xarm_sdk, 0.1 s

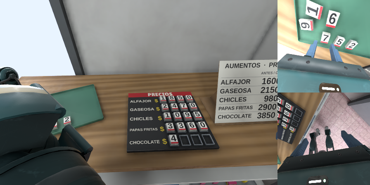R 396 -129 273, 0 0 -100, 0 -100 0, 110. L 76 603 59, -7 -18 -98, 92 -39 1, 42. Base. Head 40 40. Camera 94 55 511, 59 49 -64, 64 -77 0
right.set_servo_cartesian([396.2, -128.9, 273.3, -179.9, 0.0, -0.1])
right.set_gripper_position(850)
left.set_servo_cartesian([76.3, 603.4, 59.4, 179.7, 11.4, 67.1])
left.set_gripper_position(323)
base.move(0.0, 0.0, 0.0)
head.move(40.1, 40.1)

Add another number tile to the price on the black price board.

right.set_servo_cartesian([396.2, -128.9, 273.4, -179.9, 0.0, -0.1])
left.set_servo_cartesian([79.1, 603.2, 55.4, 179.8, 11.4, 67.1])
